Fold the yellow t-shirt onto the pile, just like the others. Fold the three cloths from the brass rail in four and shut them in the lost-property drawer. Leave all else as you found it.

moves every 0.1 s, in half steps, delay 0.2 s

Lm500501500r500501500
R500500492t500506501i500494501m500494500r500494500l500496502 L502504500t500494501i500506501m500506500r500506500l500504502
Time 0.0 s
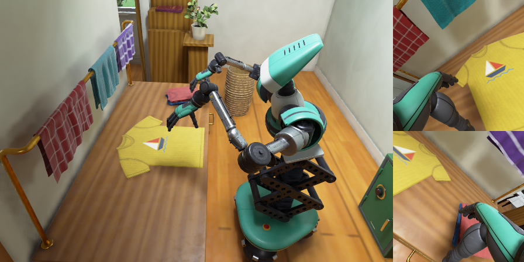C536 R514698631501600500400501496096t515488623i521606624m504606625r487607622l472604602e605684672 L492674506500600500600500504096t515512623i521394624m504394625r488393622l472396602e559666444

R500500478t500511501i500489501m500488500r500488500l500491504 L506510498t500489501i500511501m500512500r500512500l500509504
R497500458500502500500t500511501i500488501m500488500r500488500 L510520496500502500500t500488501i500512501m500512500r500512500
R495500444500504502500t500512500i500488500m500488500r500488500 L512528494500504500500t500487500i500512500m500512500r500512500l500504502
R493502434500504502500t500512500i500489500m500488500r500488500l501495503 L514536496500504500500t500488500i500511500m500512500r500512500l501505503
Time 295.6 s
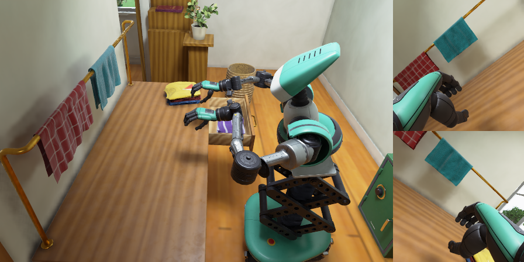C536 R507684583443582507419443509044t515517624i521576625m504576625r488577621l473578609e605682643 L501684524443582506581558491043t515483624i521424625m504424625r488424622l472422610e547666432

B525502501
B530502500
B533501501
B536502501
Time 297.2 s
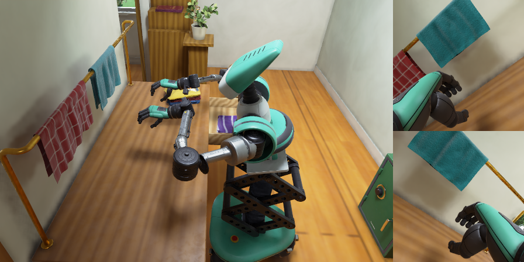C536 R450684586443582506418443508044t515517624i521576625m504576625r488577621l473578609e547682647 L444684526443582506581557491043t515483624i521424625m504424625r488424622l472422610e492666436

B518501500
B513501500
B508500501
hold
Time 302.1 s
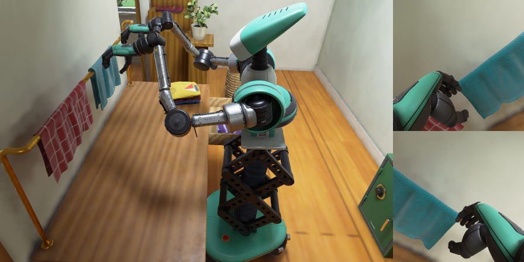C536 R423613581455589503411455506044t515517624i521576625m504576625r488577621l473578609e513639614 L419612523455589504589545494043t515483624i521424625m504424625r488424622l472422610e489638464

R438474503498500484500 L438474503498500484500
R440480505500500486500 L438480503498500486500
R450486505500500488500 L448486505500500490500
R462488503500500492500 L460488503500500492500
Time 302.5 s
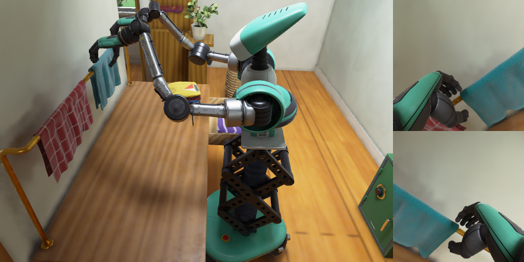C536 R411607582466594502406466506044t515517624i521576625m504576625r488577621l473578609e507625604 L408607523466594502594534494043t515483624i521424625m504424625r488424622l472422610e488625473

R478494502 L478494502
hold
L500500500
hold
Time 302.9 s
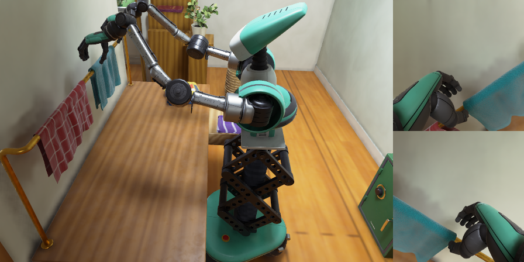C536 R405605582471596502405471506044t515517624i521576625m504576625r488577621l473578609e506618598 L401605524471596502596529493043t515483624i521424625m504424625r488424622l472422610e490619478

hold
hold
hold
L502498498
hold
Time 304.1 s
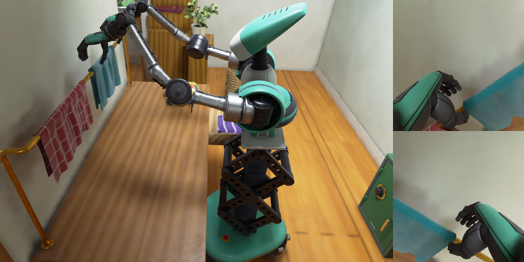C536 R404606583471596502404471506052t514513624i521580625m504580625r488581621l473583609e506618597 L401606524472596502596528494052t515487624i521420625m504420625r488419622l472416610e490618478

R490522502 L494518502
R492524500 L494520500
R492526500 L494524500
R492526500 L494526500
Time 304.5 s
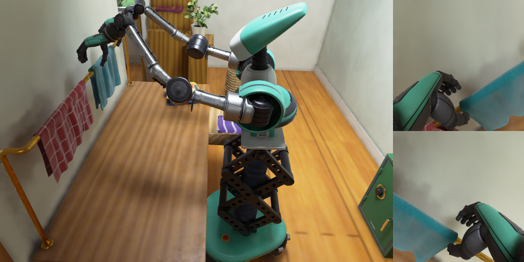C536 R402611584474596501404474504054t515512624i521581625m504581625r488582621l473584609e506619597 L400609525474597501596526496053t515487624i521419625m504419625r488418622l472416610e490619480

R494524500 L494526500
R496518500 L494522500
R498514500 L496514500
R500506500 L500508500
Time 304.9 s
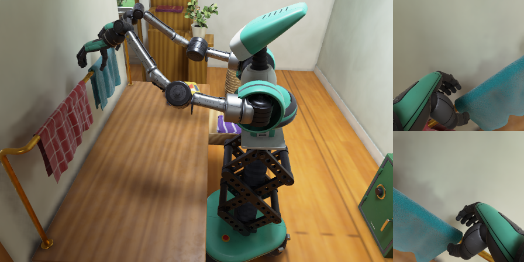C536 R400616584474596501404474504054t515512624i521581625m504581625r488582621l473584609e506622597 L398615525474597501596526496053t515487624i521419625m504419625r488418622l472416610e489623479

R502502500
hold
L500498500
hold
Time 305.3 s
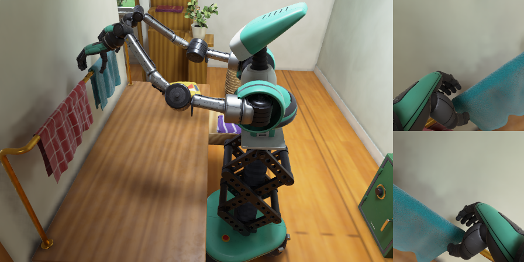C536 R400617584474596501404473504054t515512624i521581625m504581625r488582621l473584609e506623598 L398616525474597501596526496053t515487624i521419625m504419625r488418622l472416610e489624478

hold
Rt500503500i500497500m500497500r500497500l500496500 Lt500496500i500503500m500503500r500503500l500501500
Rt500505500i500495500m500495500r500495500l500494500 Lt500494500i500505500m500505500r500505500l500504500
R500500500i500495500m500495500r500495500l500494500 Lm500505500r500505500
Rt500505500i500495500m500495500r500495500l500494500 Lt500496500i500505500m500505500r500505500l500503500
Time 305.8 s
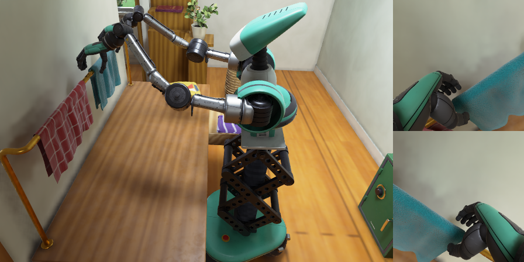C536 R400618584474596501404474504051t515514624i521579625m504579625r488580621l473582609e506623598 L398616525474597501596526496050t515485624i521421625m504420625r488420622l472417610e489624479

Rt500504500i500496500m500495500r500495500l500494500 Lt500497500i500505500m500505500r500505500l500503500
Rt500504500i500496500m500495500r500495500l500494500 Lt500497500i500505500m500505500r500505500l500503500
Rt500504500i500496500m500495500r500495500l500495500 Lt500497500i500504500m500505500r500506500l500504500
Rt500504500i500496500m500495500r500495500l500495500 Lt500496500i500505500m500505500r500506500l500503500
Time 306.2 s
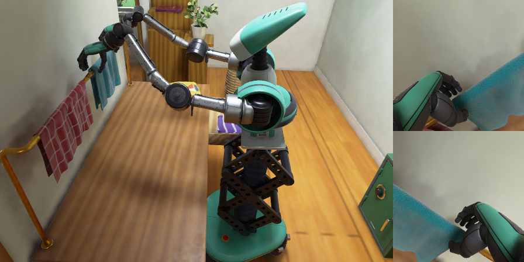C536 R400618584474596501404474504039t515519624i521573625m504573625r488573622l473574609e506623598 L398616525474597501596526496038t515480624i521427625m504427625r488426622l472421610e489624479

Rt500505500i500496500m500495500r500495500l500495500 Li500504500m500505500r500506500l500504500
Rt500505500i500496500m500495500r500495500l500495500 Lt500496500i500504500m500505500r500506500l500504500
Rt500505500i500496500m500495500r500495500l500495500 Lt500496500i500505500m500505500r500506500l500504500
Rt500505500i500496500m500495500r500495500l500495500 Lt500496500m500505500r500506500l500505500
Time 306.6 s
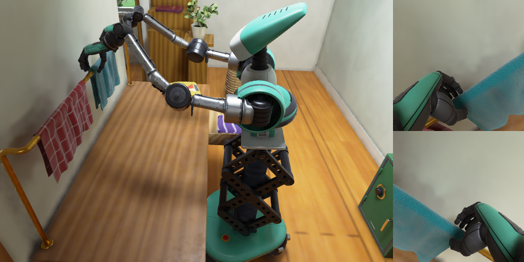C536 R400618584474596501404474504028t515524625i521568625m504566625r488567622l473567609e506623598 L398616525474597501596526496028t515476624i521433625m504433625r488434622l472426610e489624479

Rt500506500i500496500m500495500r500495500l500495500 Lt500496500i500505500m500506500r500506500l500505500
Rt500507499i500496500m500494499r500495500l500495500 Lt500495500i500506500m500506500r500506500l500506500
Rt500503499i500496500m500493499r500495500l500495500 Lt500495500i500506500m500504499r500506500l500506500
Ri500495500m500498499r500495500l500495500 Lt500493499i499508499m500502498r500501499l501506500
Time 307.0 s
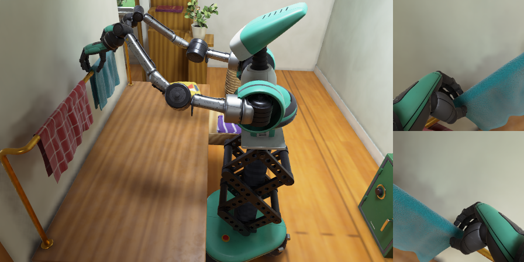C536 R400618584474596501404474504022t515525625i521563625m504562626r488561622l473561609e506623598 L398616525474596501596526496022t515473625i521436626m504437626r488441622l472432610e489623479

Ri500494500r500495500l500495500 Lt500494499i499506498m500505498r500503499l501508500
Ri500494500r500499500l500495500 L502504500t501489497i499508497m500506498l500508500
Ri500496499r500499499 Lr500502499
Rt501511498i499494498m500496499r500498499l500502500 Lr500503499
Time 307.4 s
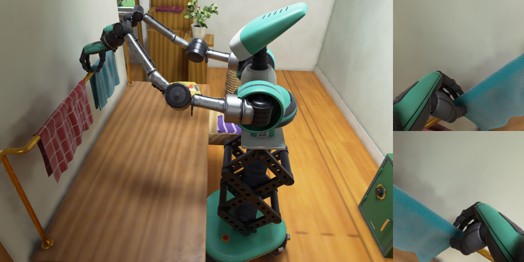C536 R400617584473596501404473504022t514524625i521561626m504562626r487556622l472554609e506623598 L398616525474596501596526496021t515473625i521437626m504438626r487443622l473441610e489623479

Rt501513498i499493498l500503500 Lr500502499
Ri499493498
R502502500m501496499
Ri500492497m501495498l500499500
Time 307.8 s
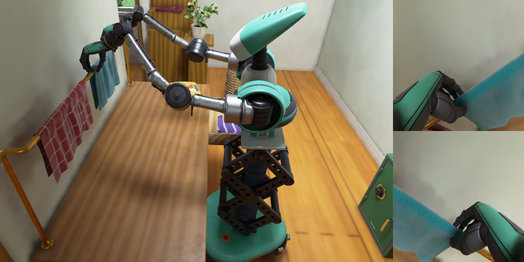C536 R400617584473596501404473504021t514525625i521561627m503562626r487557622l472555609e506623598 L398616525473596501596527496020t515473625i521438626m504438626r487443622l472445610e489623479

Rt501512497
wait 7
R502500500 L502502498
R504498500 L504500498
R506496500 L506498498
R506494500 L506496500
R508492500 L506494500
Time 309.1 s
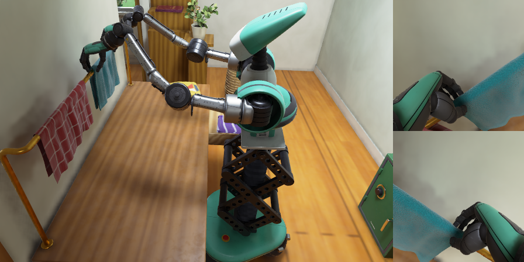C536 R400617584474596502404474504020t514526625i521561626m504562626r487557622l472554609e506623598 L398616525474596501596526496020t515472625i521438626m504438626r487443622l472445610e489623478

R508492500 L508494500
R508494500
R506498500t501508498i499492498 L504500500t500492498i500507498
R504500500t501508499i499491498m500495499r500499500 L502500500t500493498m500505498
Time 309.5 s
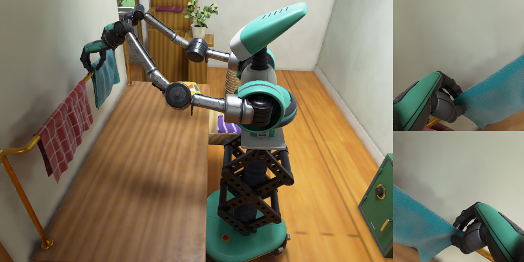C536 R401616584473596502404473504013t515532623i521561626m504561626r487555621l472554609e506622598 L399614525473596501596527496012t516467623i521440625m504439626r487445621l472445610e489623479

R502498500t501508498m500494498 Lt501492498i500507498r500501500
Rt501509498i500490497 L504498500t501492498i500507498
R502498500t501510497i500489497m500493498r500499499l500499500 Lt501492498i500507498m501504499
R502498502t501511497m500493498r500498499 L502500500t501492498i499508498m501504499r500501500
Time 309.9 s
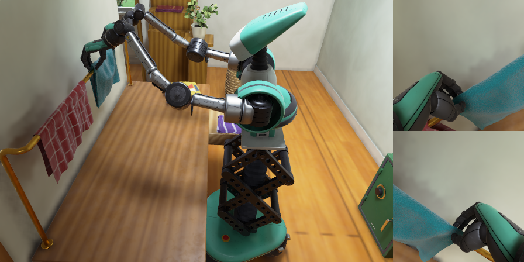C536 R401615584473596501404473504009t515535623i521559626m504560626r487554621l472554609e506622598 L399613525473596501596527496007t516463623i521442625m504442625r487446621l472445610e489622479

Ri499490497l500499500 L502500500t501492498m500504499l500501500
R502500502t501511497i499490497m500494498r501500500l500499500 L502498500t501492497i499508497m500504499r500501500
R502500500l500498500 L502498500t501491497i500509497m500505499r500501500l500502500
R502498500m501494498 L502496500
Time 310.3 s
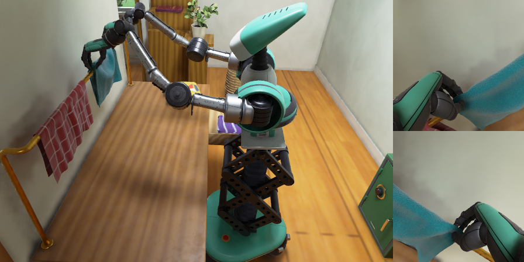C536 R402614584473596501404473504005t515537623i521556626m504557625r488552621l472553609e506622598 L399613525474596501596527496004t516462623i521442625m504443625r487447621l472446610e489622479

R502498500t501511496i499490496m501494498 L502496500r500501500
R504496500l500499500 L502494500i499509497
R504494500 L504492500r500501500
R504492500 L504490500m500504498
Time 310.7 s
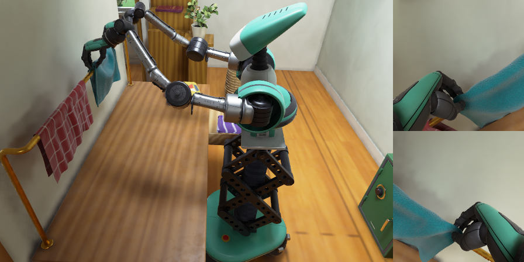C536 R402614584474596502404474504003t515537623i521555626m504556625r488553621l472551609e506621598 L399612525474596501596526496003t516462623i521443625m504444625r487448621l472447610e489621479

R504488500i499491497 L504488500t501490497r500501500
R504484500 L504486500l500501500
R504482500 L506484500r500501500
Rm500495498 L504488500
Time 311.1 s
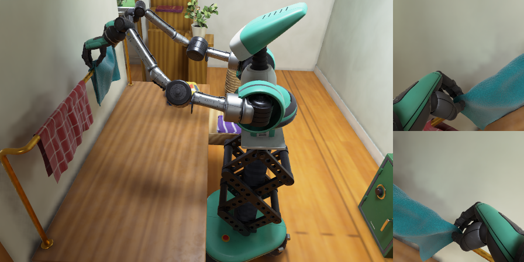C536 R403612584474596501404474504003t515537623i521555626m504556625r488553621l472551609e506620598 L400610525474597501596526496003t516462623i521444625m504445625r487449621l472447610e490620479

Rt501512496 Lr500501500
hold
Lr500501499
Lr500501499
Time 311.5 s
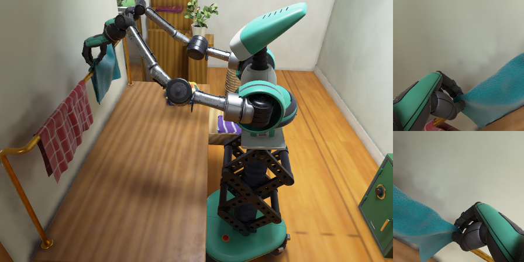C536 R403610584474596501404474504003t515537623i521555626m504555625r488553621l472551609e506619597 L400609525474597501596526496003t516462623i521444625m504445625r487450621l472448610e490619480

hold
hold
R502498500
hold
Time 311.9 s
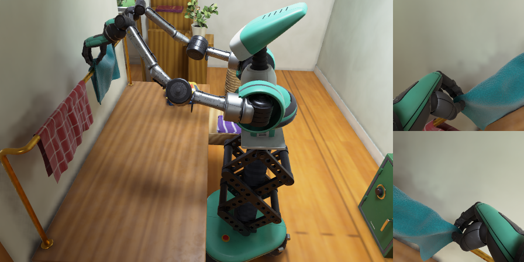C536 R403610584474596501404474504003t515537623i521555626m504555625r488553621l472551609e506619597 L400609525474597501596526496003t516462623i521444625m504445625r487451620l472448610e490619480

hold
Rl500499500
hold
hold
R502498500 L502498498
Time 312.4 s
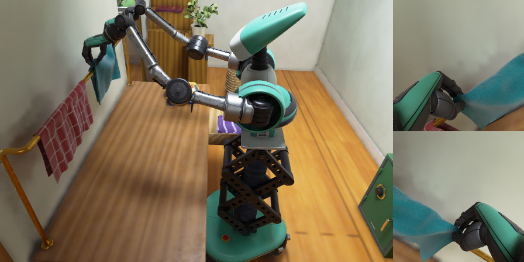C536 R403610584474596501404474504003t515537623i521555626m504555625r488553621l472550609e506619597 L400609525474597501596526496003t516462623i521444625m504445625r487451620l472448610e490619480

R506490500t502519493i499486495m501493497 L506490498t502483493i499512496m501506498r501501500
R514480498500500502500t503526489i499483493m501491496r500499500 L514480498500500502500t503476490i499516494m501508497
R522468498500500506500t503527488i499483492 L522468500500500506500t503475489
R530462500500500506500i497482492m500490496 L530462500500500506500i499516493m500509496r500501500l501501500
R536458499500500508500i495483493r500499499l500499500e508500526 L536458499500500508500t503474488i499517493e498496482
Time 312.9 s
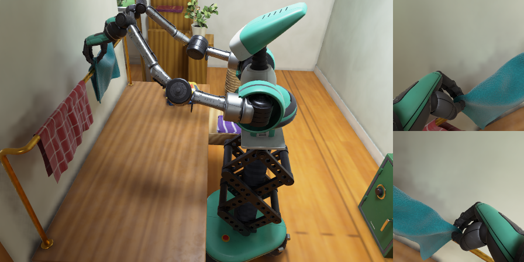C536 R405607584472596502404472504001t517538623i525553626m504555626r488552621l472550609e506619599 L402606525472596501596528496002t516462623i521445625m504445625r488451620l472448610e490619479

R540456497500500508500t501526488i492485494 L540456499500500508500l500502500e500494480
R542456497500500508500t501527488m501492497 L540456497500500508500r500501500
R542456497500500508500i491485493m501492496 L542456497500500508500i496517493m501509496
R544458497500500508500i493483493 L546456495500500508500t501474488e500488482
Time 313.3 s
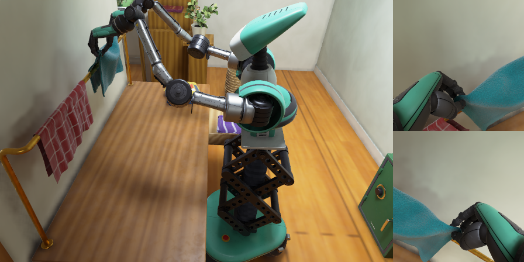C536 R412598583466594502406466504000t517539623i527552626m504552625r488551620l472549609e508620604 L410597524467594501594533496001t518461623i525445626m504446625r488452620l472450610e489618475

R546460497500500508500t503527488i496481492 L546458497500500508500m501509496r500501499e504484470
R550462497500500508500i501479491 L548462497500500508500t501473488i495518493l500501500e504480468
R550464497500498508500m502491496 L550466497500500508500e504480470
R550472497500498506500t504527487i500478491 L552470497500502506500i498519492m500509496e504488474
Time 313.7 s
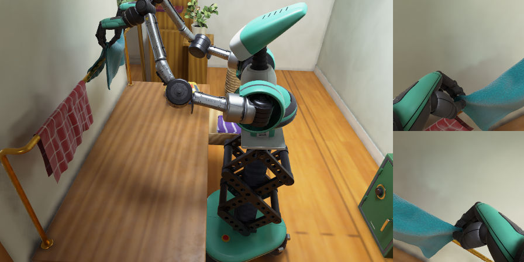C536 R421590583460592502408460504000t515540624i519555627m503552625r488551620l472549609e510620608 L419588524461592501592539497000t517461623i522445626m504447625r488454620l472451610e490615470

R550472497500500506500 L550472497500502506500
R552476497500500504500 L550474497t503473487i503520492m501509496
R554476497500500504500 L554476497500500502500
R556478497 L556478497500500502500t502472487
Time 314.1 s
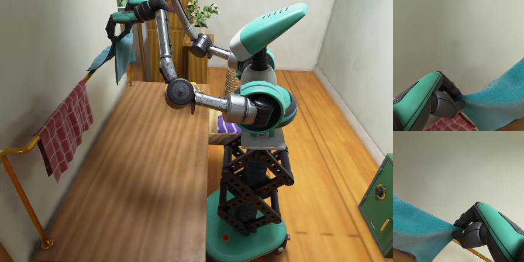C536 R431584582456590502410456504000t516540624i521555627m504552626r488551620l472549609e511621611 L429583523456590502590544496000t516461624i518444626m504448625r488454619l472451610e490613466

R556480497500500502500t503528487 L556480495500500504500t501472487i499520491
R554484495500500502500 L554484495
R550488495500500502500i498478491 L552486497500500502500
R542492497500500502500m500490495 L542490499i492518492
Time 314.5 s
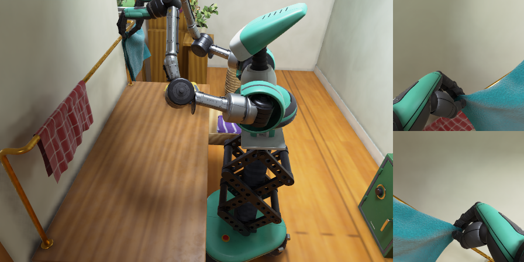C536 R443580581454589502411454504000t516540624i521555627m504552626r488551620l472549609e512621614 L440579522454589502589546496000t520461624i527446626m505449625r488454619l472451610e490612465

R532494500 L532492500500500502500i491517493
R518496500t503529486m501490495
Ri498478491 L506498498m500508496
L500500498i496520491
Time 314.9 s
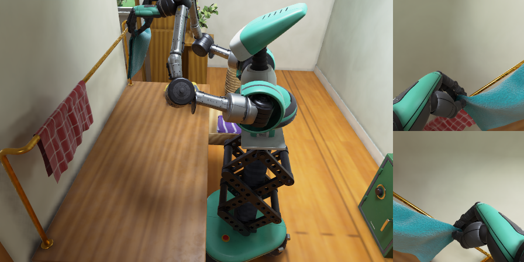C536 R449579581453588502412453504000t516539624i521554627m503551626r488551620l472549609e513621615 L447578522453588502588547496000t517460624i524445627m504450625r488454619l472451610e491612464

hold
Li498521491
hold
Lt502472487
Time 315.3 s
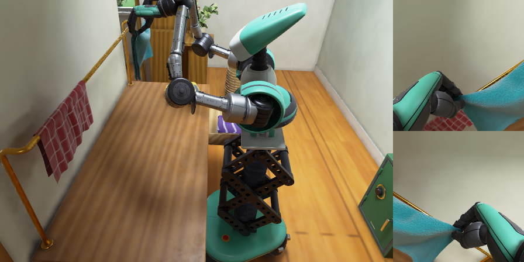C536 R449579581453588502412453504000t516539624i522554627m504552626r488551620l472549609e513621615 L447578522453588502588547496000t517460624i519444627m503451625r488454619l472451610e491612464

hold
hold
hold
Lm501507496
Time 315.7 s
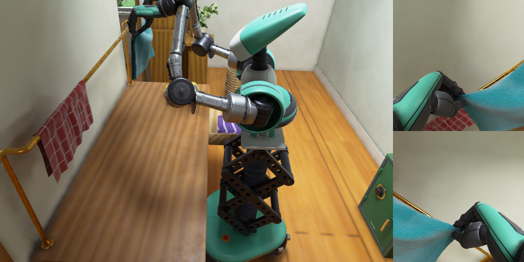C536 R449579581453588502412453504000t516539624i522554627m504552626r488551620l472549609e513621615 L447578522453588502588547496000t520460624i524444627m504451625r488454619l472451610e491612464

hold
hold
hold
hold
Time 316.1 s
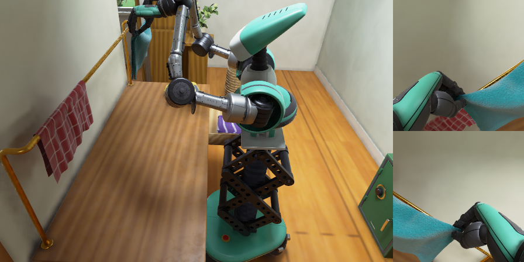C536 R449579581453588502412453504000t516539624i522554627m504552626r488551620l472549609e513621615 L447578522453588502588547496000t520460624i524444627m504451625r488454619l472451610e491612464

hold
hold
hold
hold
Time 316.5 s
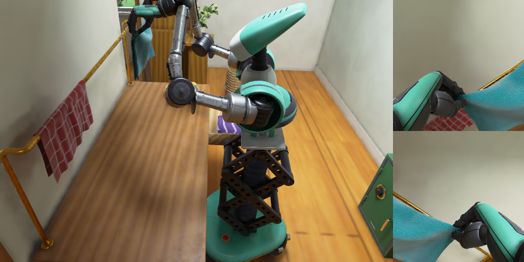C536 R449579581453588502412453504000t516539624i522554627m504552626r488551620l472549609e513621615 L447578522453588502588547496000t520460624i524444627m504451625r488454619l472451610e491612464

hold
hold
R500500500500500502500
hold
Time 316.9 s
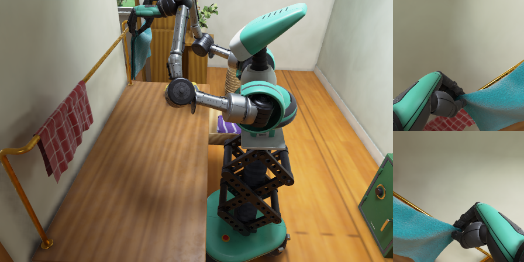C536 R449579581453588502412453504000t516539624i522554627m504552626r488551620l472549609e513621615 L447578522453588502588547496000t520460624i524444627m504451625r488454619l472451610e491612464

hold
hold
R502498500
hold
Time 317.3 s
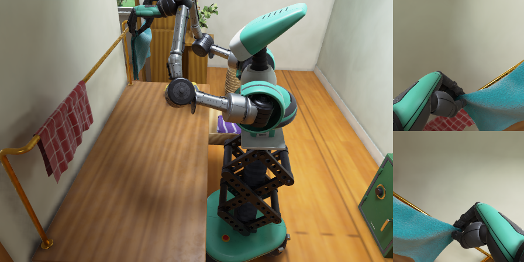C536 R449579581453588502412453504000t516539624i522554627m504552626r488551620l472549609e513622615 L447578522453588502588547496000t520460624i524444627m504451625r488454619l472451610e491612464

hold
hold
hold
hold
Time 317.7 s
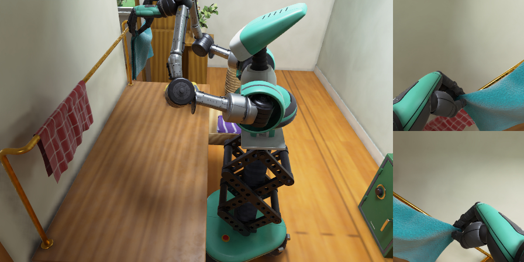C536 R449579581453588502412453504000t516539624i522554627m504552626r488551620l472549609e513622616 L447578522453588502588547496000t520460624i524444627m504451625r488454619l472451610e491612464

hold
hold
hold
hold
